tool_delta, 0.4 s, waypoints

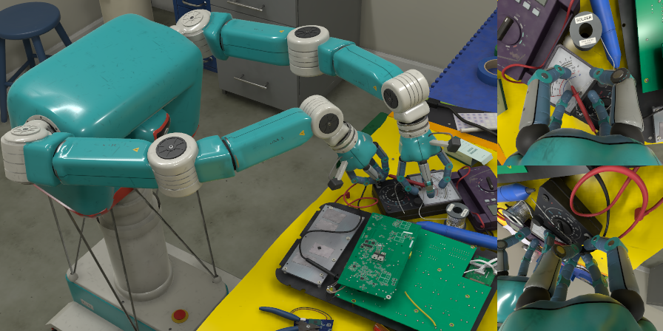R 216 950 1095, 59 80 9, -15 0 99, 1, tips 0 -5 123, 16 0 120, 0 10 123, -6 0 124. L 308 954 1058, 25 93 -25, -6 -24 -97, 41, tips 0 27 123, 26 0 123, 0 -27 123, -27 0 123. Camera 1010, -4 64 77, 100 6 0

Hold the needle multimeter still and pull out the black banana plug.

R492499494500499500499t500512493i494500497m500483490r519500488 L497496515500498499521t500501500i500500500m500479504r501500501
